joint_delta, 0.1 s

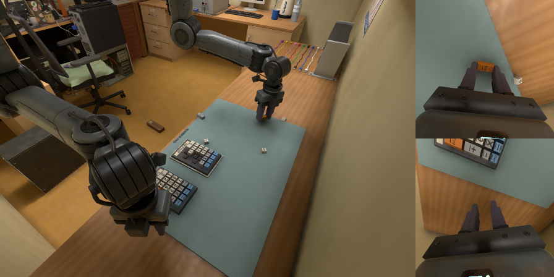R joints -14 2 -1 108 19 -94 43, 348 -270 100, 0 0 -100, 87 49 0, 28. L joints -1 3 14 85 -31 -84 -21, 406 320 34, 0 0 -100, 62 78 0, 35. Torso joints 627. Base. Camera 526 -348 537, -35 61 -71, 85 52 2

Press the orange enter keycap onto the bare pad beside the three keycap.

L486475509556480459492494 B500500500
